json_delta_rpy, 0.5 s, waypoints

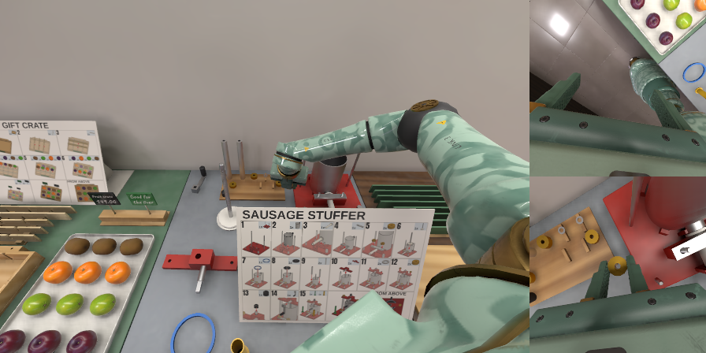R 527 -373 88, 29 -28 -92, -70 -71 0, 27. L 301 443 342, 0 0 -100, 0 -100 0, 110. Base. Camera 117 -40 626, 63 -36 -69, -49 -87 0

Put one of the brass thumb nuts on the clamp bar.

{"right": {"position": {"x": -103.2, "y": -107.3, "z": 30.2}, "rotation": {"roll": -0.3, "pitch": 0.1, "yaw": 0.7}, "grip": 0.00}, "left": {"position": {"x": -0.4, "y": -0.4, "z": 0.4}, "rotation": {"roll": 0.1, "pitch": 0.0, "yaw": 0.0}}}
